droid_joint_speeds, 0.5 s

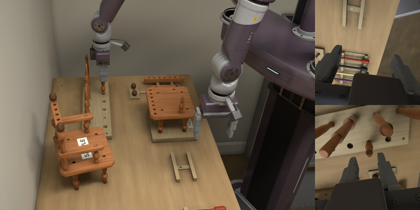R joints 35 73 -3 81 0 30 -11, 451 -457 111, -1 1 -100, -41 -91 -1, 36. L joints -19 27 30 110 1 11 -96, 362 82 204, 1 0 -100, -91 42 -1, 90. Torso joints 867. Base. Camera 970 667 925, -45 -65 -61, -84 53 6

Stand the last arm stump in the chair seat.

[0.01, 0.08, 0.00, -0.09, 0.00, 0.01, -0.01, 0.61, 0.00, 0.00, 0.00, 0.00, 0.00, 0.00, 0.01, 0.04, 0.000, 0.000, 0.000, 0.000]
